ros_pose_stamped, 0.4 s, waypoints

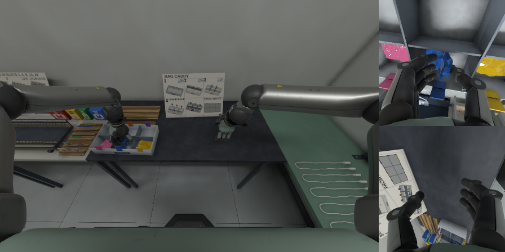R 570 -162 904, 42 10 -90, -91 0 -42, 75, tips 0 -47 145, 23 46 147, 0 46 147, -23 46 147. L 540 384 811, -13 14 -98, -4 -99 -14, 23, tips 0 21 145, 23 -18 146, 0 -20 146, -23 -18 146. Base. Head 0 49. Camera 134 0 1431, 66 0 -75, 0 -100 0
right_pose: {position: {x: 0.5703, y: -0.1618, z: 0.9043}, orientation: {x: -0.696, y: 0.684, z: -0.119, w: 0.187}}
right_gripper: {position: 0.0747}
right_thumb: {thumb_x: 0.0000, thumb_y: -0.0466, thumb_z: 0.1451}
right_index: {index_x: 0.0230, index_y: 0.0457, index_z: 0.1466}
right_middle: {middle_x: 0.0000, middle_y: 0.0458, middle_z: 0.1465}
right_ring: {ring_x: -0.0230, ring_y: 0.0456, ring_z: 0.1467}
left_pose: {position: {x: 0.5404, y: 0.3839, z: 0.8110}, orientation: {x: -0.995, y: 0.014, z: 0.068, w: 0.070}}
left_gripper: {position: 0.0233}
left_thumb: {thumb_x: 0.0000, thumb_y: 0.0207, thumb_z: 0.1445}
left_index: {index_x: 0.0230, index_y: -0.0176, index_z: 0.1464}
left_middle: {middle_x: 0.0000, middle_y: -0.0203, middle_z: 0.1465}
left_ring: {ring_x: -0.0230, ring_y: -0.0177, ring_z: 0.1463}
base: {forward: 0.0000, left: 0.0000, turn_left: 0.000}
head: {pan: 0.000, tilt: 0.852}

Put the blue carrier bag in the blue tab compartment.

right_pose: {position: {x: 0.5703, y: -0.1617, z: 0.9044}, orientation: {x: -0.695, y: 0.684, z: -0.118, w: 0.187}}
right_gripper: {position: 0.0751}
right_thumb: {thumb_x: 0.0000, thumb_y: -0.0470, thumb_z: 0.1451}
right_index: {index_x: 0.0230, index_y: 0.0463, index_z: 0.1464}
right_middle: {middle_x: 0.0000, middle_y: 0.0464, middle_z: 0.1463}
right_ring: {ring_x: -0.0230, ring_y: 0.0462, ring_z: 0.1464}
left_pose: {position: {x: 0.5407, y: 0.3797, z: 0.8145}, orientation: {x: -0.997, y: 0.015, z: 0.051, w: 0.047}}
left_gripper: {position: 0.0264}
left_thumb: {thumb_x: 0.0000, thumb_y: 0.0228, thumb_z: 0.1448}
left_index: {index_x: 0.0230, index_y: -0.0214, index_z: 0.1469}
left_middle: {middle_x: 0.0000, middle_y: -0.0219, middle_z: 0.1467}
left_ring: {ring_x: -0.0230, ring_y: -0.0213, ring_z: 0.1463}
